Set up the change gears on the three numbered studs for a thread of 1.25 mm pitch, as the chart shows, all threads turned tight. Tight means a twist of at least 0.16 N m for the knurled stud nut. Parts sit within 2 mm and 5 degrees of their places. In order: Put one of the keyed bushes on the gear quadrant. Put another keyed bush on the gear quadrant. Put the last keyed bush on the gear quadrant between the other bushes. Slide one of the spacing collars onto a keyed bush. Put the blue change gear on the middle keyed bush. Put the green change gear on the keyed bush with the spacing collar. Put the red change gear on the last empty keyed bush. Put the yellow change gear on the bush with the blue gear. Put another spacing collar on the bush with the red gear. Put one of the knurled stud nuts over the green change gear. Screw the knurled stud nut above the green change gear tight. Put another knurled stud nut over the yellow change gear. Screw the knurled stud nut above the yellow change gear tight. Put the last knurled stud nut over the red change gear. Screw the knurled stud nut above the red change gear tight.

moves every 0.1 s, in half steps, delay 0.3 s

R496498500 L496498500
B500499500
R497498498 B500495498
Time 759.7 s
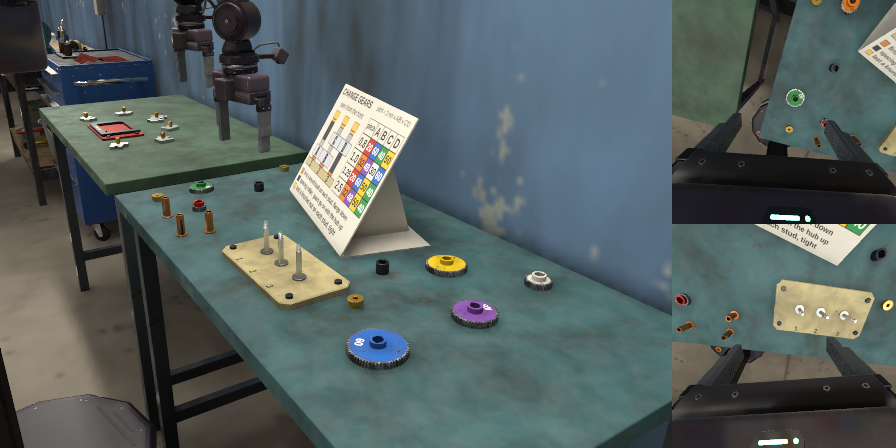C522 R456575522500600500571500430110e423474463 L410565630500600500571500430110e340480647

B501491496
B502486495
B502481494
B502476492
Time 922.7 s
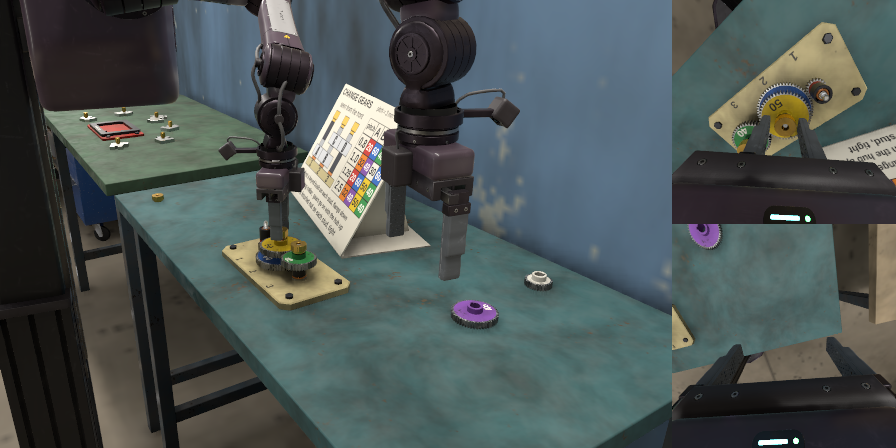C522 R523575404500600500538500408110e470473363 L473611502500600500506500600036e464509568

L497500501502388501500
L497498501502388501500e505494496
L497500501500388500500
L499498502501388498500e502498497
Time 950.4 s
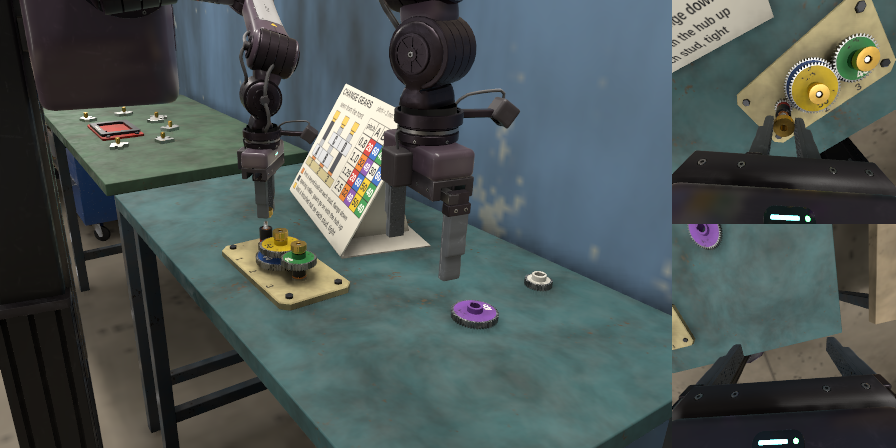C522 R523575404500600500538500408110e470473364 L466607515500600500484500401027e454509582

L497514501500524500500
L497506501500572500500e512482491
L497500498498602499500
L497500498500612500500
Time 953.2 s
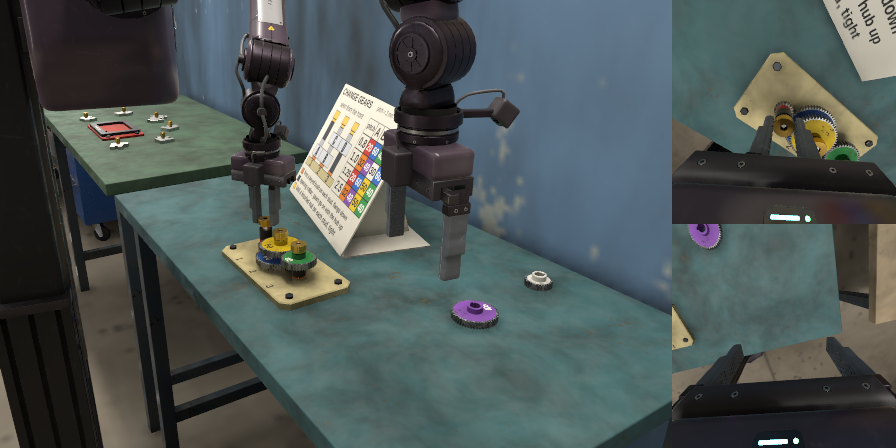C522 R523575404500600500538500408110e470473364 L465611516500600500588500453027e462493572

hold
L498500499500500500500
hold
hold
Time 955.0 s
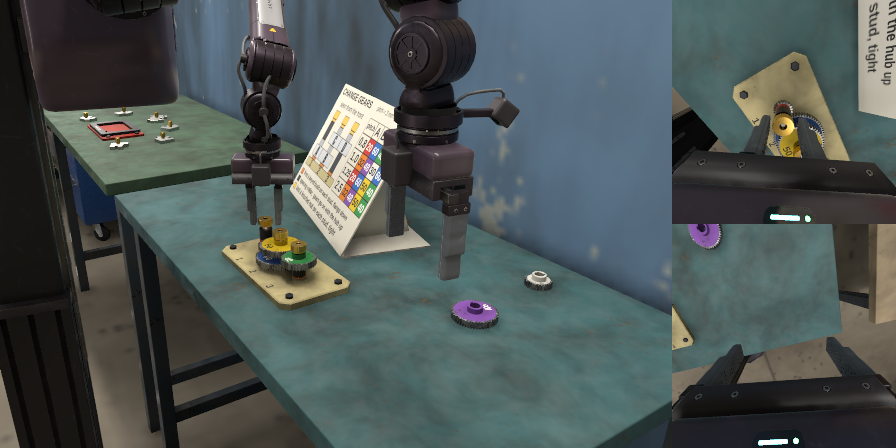C522 R523575404500600500538500408110e470473364 L465611515500600500599500510036e460499576

L497500501500388500500
L497500501500388500500
L497500501500388500500e490520508
L497500501500386500500
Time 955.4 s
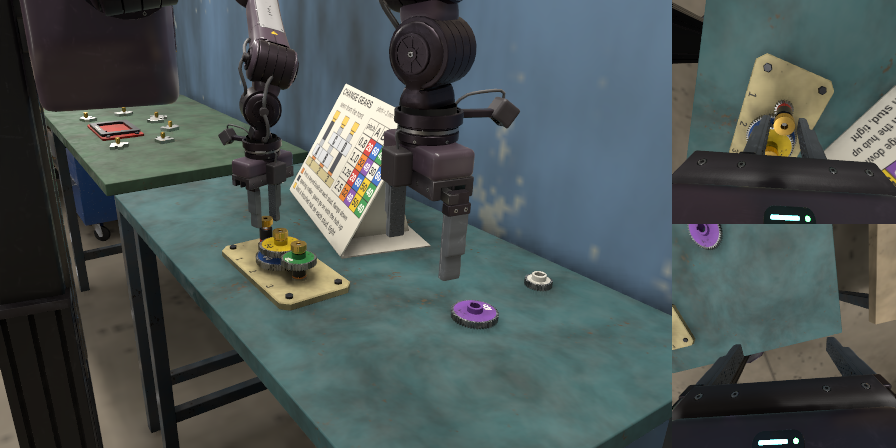C522 R523575404500600500538500408110e470473364 L465611515500600500556500583036e457506579

L497498501500388500500
L497500501500388500500
L497500501501388498500e500504500
L497500501501388498500e505496496
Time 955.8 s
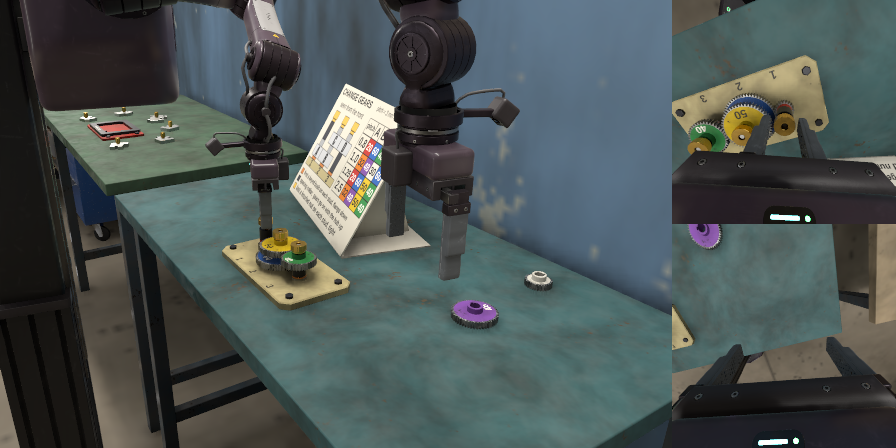C522 R523575404500600500538500408110e470472364 L465611515499600500472500596036e454512582

L497498501500386500500e498504499
Re502512497 L497498501500386500500e500498500
L496500502500388500500
L497500501500388500500e501502498
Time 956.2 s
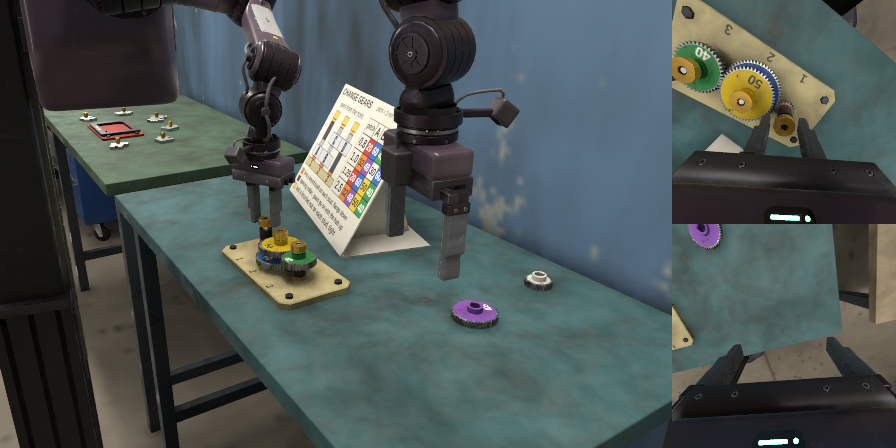C522 R523575404500600500538500408110e470472364 L465611515500600500409500541036e452515582

L497500501500386500500e505496496
L499498502500388500500e503496499
L497498501500388500500e502496501
L497500501500386500500
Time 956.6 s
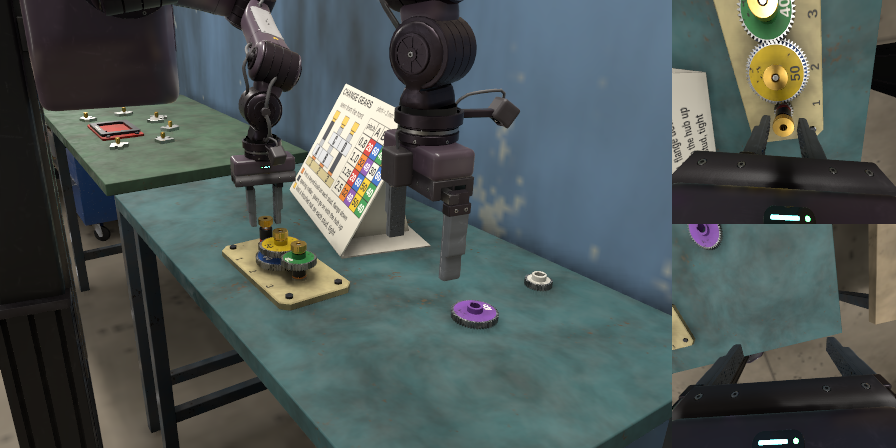C522 R523575404500600500538500408110e470473363 L465611515500600500410500456036e452516582

L497500501500412500465e493514503
L497500501498460499500
hold
L497498501500500500500
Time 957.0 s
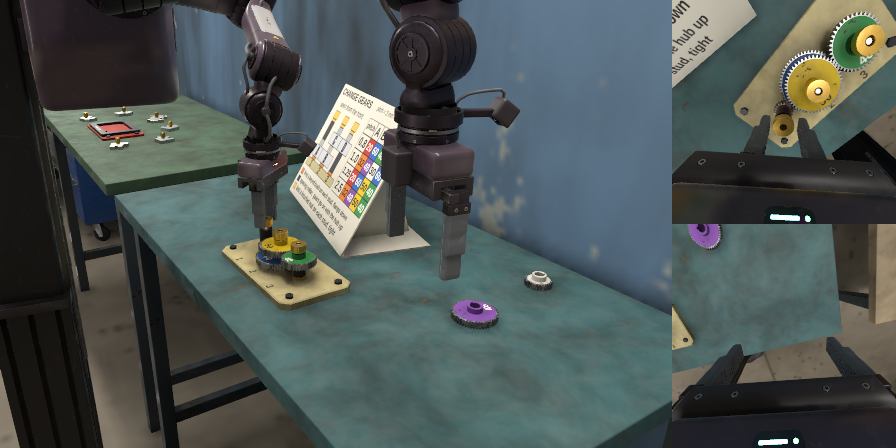C522 R523575404500600500538500408110e470473363 L465611515500600500476500403036e452516583

hold
hold
L497498501500526500500
L497498501500572500500e510482495
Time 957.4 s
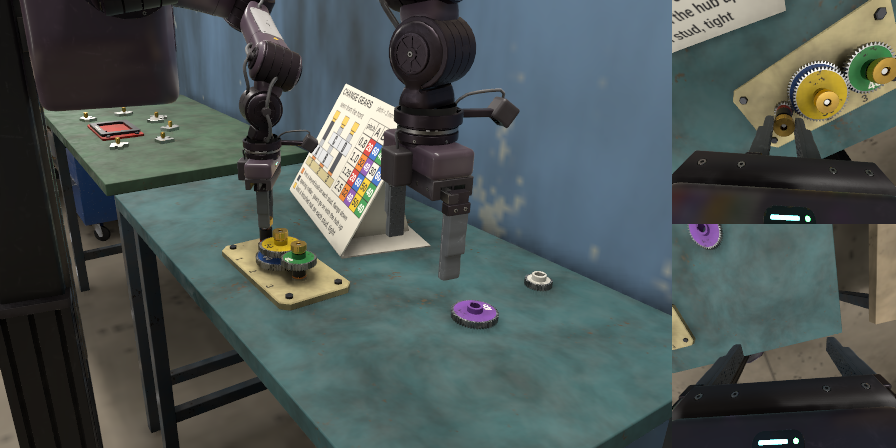C522 R523575404500600500538500408110e470473363 L465611515500600500494500400027e451517583

L497498501500604500500
L497498501500612500500e515472490
L497498501500612500500
L497498501500614500500
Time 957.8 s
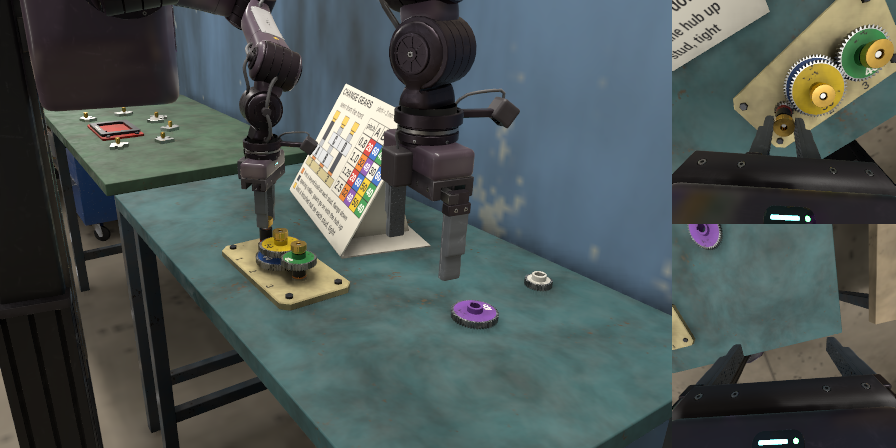C522 R523575404500600500538500408110e470473363 L465611515500600500468500405027e452515583

L497498501500614500500e516470489
L497498501500612500500
L497500501500612500500
L497500501500614500500e517468484
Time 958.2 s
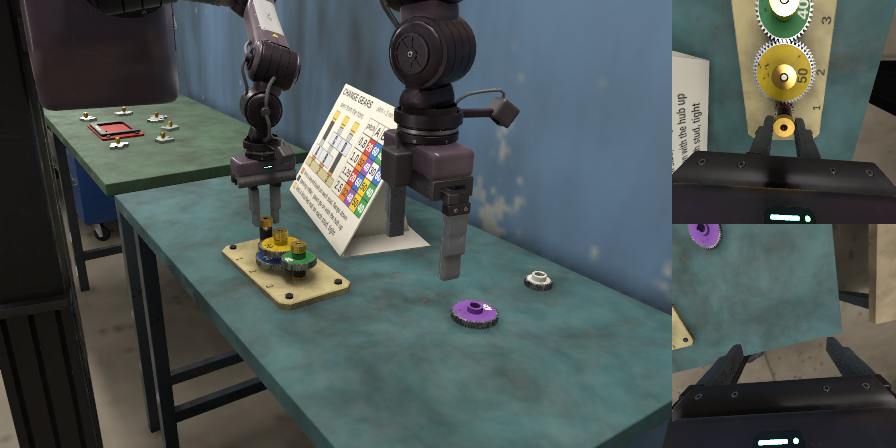C522 R523575404500600500538500408110e470473363 L465611515500600500407500463027e455510581

L499498502500614500500
L499498502500612500500
L500498500500612500500e515466479
L500498500500612500500
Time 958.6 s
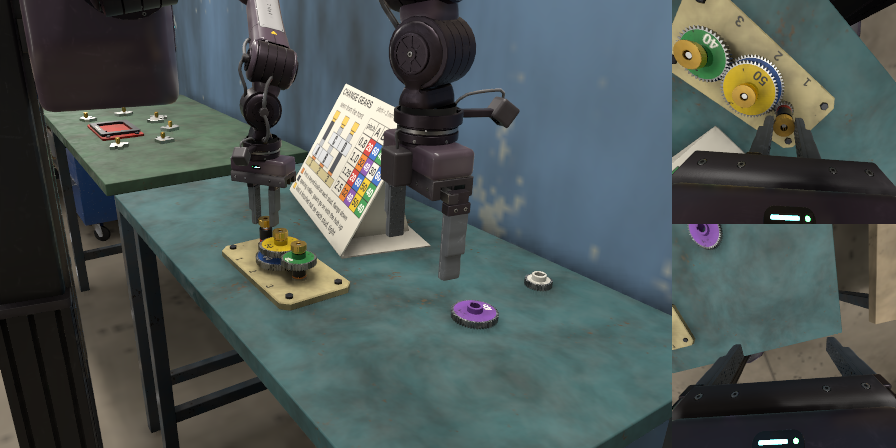C522 R523575404500600500538500408110e470474363 L465611515500600500412500548027e458503578

L500498500500612500500
L500498500500614500500e505484491
L500498500500614500500e502494497
L500498500498612499500e499502502
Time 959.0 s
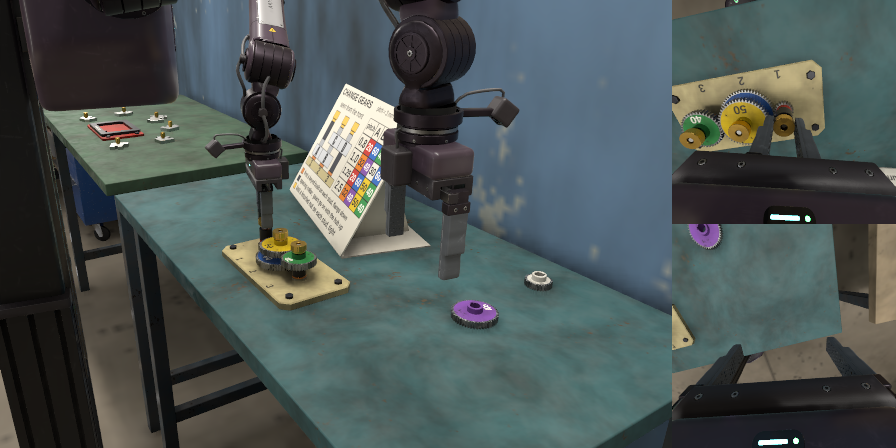C522 R523575404500600500538500408110e470473363 L465611515499600500480500598027e461496573

L500498500498612499500e498504503
L498498499498612499500e499500502
L498498499498614499500e500496500
L498500499500614500500e502496497
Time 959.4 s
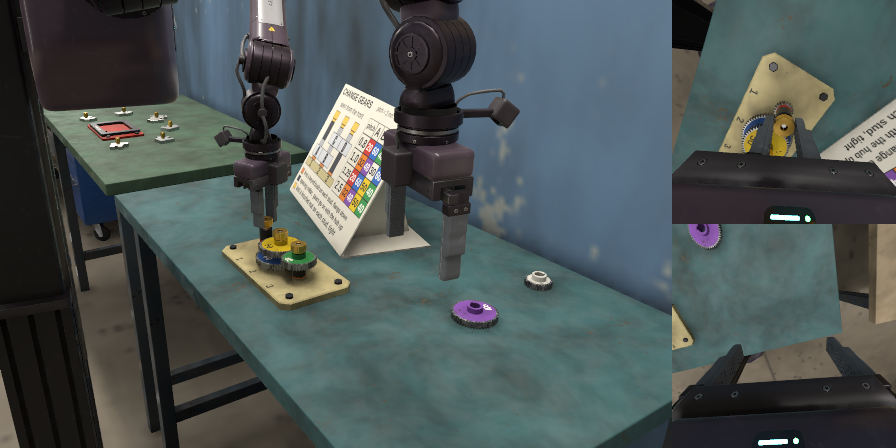C522 R523575404500600500538500408110e470473363 L465611515499600500562500578027e462494572

L498500499500612500500e499504502
L498500499498612499500e499498502
L498498499500588500500
L498498499500542500500
